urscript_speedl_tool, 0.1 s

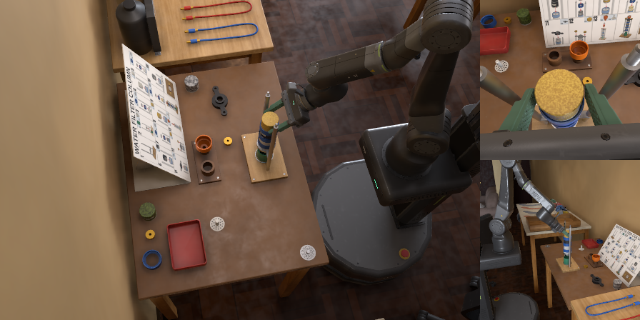R 132 1248 726, -72 68 -14, -19 0 98, 60. Base. Camera 1499, 3 90 43, 100 -3 0

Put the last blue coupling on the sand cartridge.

speedl(in_tool([0.002, -0.002, -0.017, 0.00, 0.00, 0.00]), a=5)
rq_move(100)
set_base([0.000, 0.000, 0.00])
